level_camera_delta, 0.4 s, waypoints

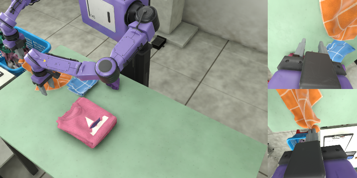R -597 878 981, 0 100 0, -50 0 -87, 2. L -440 953 814, 0 100 0, 49 0 87, 46. Base. Camera 1835, 0 76 65, 100 0 0

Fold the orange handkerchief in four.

R479538493500497501498 L488501508500522500500 B500500500
